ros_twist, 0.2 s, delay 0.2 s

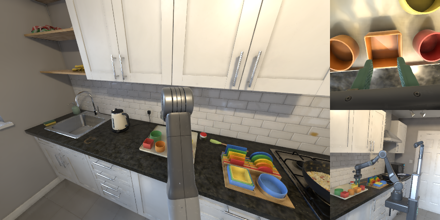R 581 139 143, 1 0 -100, -6 -100 0, 42. Base. Camera -79 26 691, 88 25 -40, 27 -96 0

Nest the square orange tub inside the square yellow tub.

twist: {linear: {x: 0.001, y: 0.001, z: -0.124}, angular: {x: 0.00, y: 0.00, z: 0.00}}
gripper: {position: 0.042}
cmd_vel: {linear: {x: 0.000, y: 0.000}, angular: {z: 0.00}}
